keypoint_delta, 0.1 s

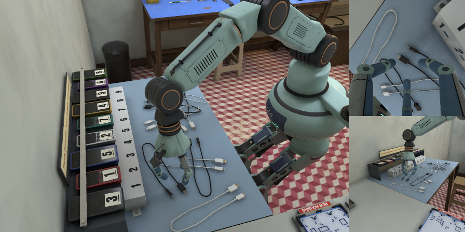R 8 621 454, 14 97 -20, -55 24 80, 56, tips 0 -36 146, 31 18 147, -31 18 146. Base. Camera 672, 0 66 75, 100 0 0

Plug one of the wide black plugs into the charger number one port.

R504502493492508515495497509t500499500i500500500m499500500 B500500500
